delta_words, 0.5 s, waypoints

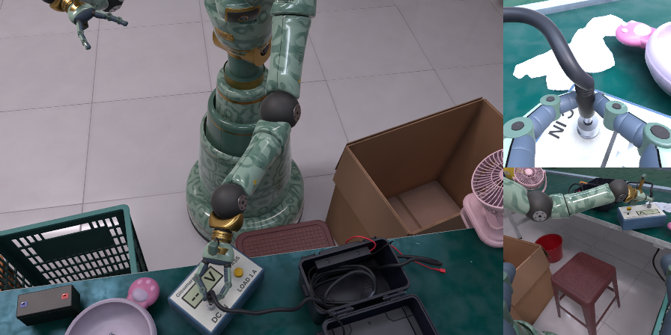R -302 583 789, 75 24 -62, -64 3 -77, 83, tips 0 -50 96, 0 49 97. L -67 761 289, -18 39 -90, -97 9 23, 4, tips 0 7 95, 0 -8 96. Camera 850, 1 80 60, 100 -1 0

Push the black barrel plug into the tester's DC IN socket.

R right 0 tipaway 0 L down 6 tipaway 0 close 4t500479486i500531475
